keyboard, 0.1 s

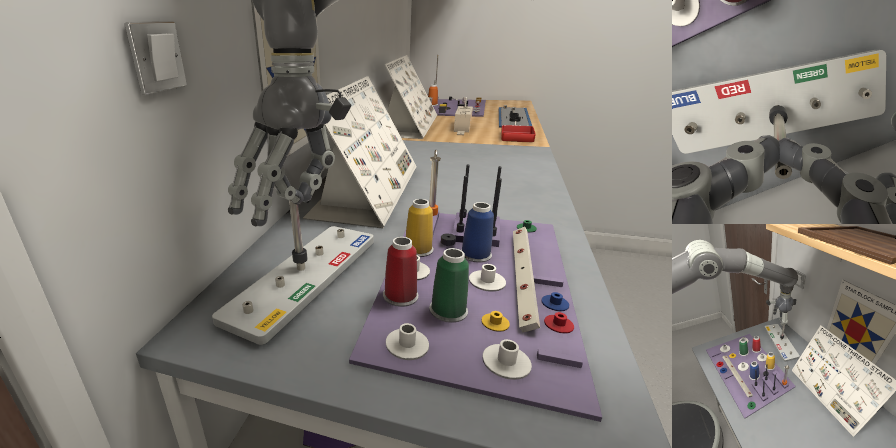R -70 237 605, -4 100 -4, -71 -6 -70, 0, tips 0 -14 173, 30 94 176, 0 2 175, -30 95 176. Base. Camera 404, -2 44 90, 100 4 0

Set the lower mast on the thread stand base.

> e11 thumb 0 -5 3 index 0 12 -6 middle 0 10 5 ring 0 11 -7
